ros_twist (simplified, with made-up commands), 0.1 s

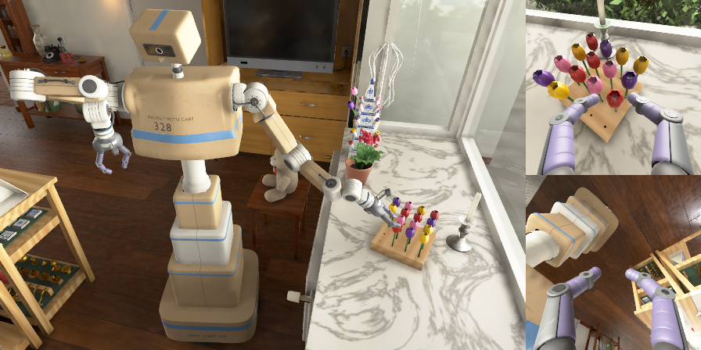R 245 -205 434, -15 -5 -99, 62 -78 -5, 36, tips 0 -27 146, 0 26 147. L 215 820 183, -6 77 -64, 100 9 1, 42, tips 0 30 146, 0 -29 147. Base. Camera 1269 385 1110, -82 -5 -56, -5 100 -2

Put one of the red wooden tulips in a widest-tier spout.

right_twist: {linear: {x: 0.000, y: 0.000, z: 0.000}, angular: {x: 0.00, y: 0.00, z: 0.00}}
right_gripper: {position: 0.036}
right_thumb: {thumb_x: 0.000, thumb_y: 0.000, thumb_z: 0.000}
right_index: {index_x: 0.000, index_y: 0.000, index_z: 0.000}
left_twist: {linear: {x: 0.000, y: 0.025, z: -0.084}, angular: {x: 0.00, y: 0.00, z: 0.00}}
left_gripper: {position: 0.042}
left_thumb: {thumb_x: 0.000, thumb_y: 0.000, thumb_z: 0.000}
left_index: {index_x: 0.000, index_y: 0.000, index_z: 0.000}
cmd_vel: {linear: {x: 0.000, y: 0.000}, angular: {z: 0.00}}
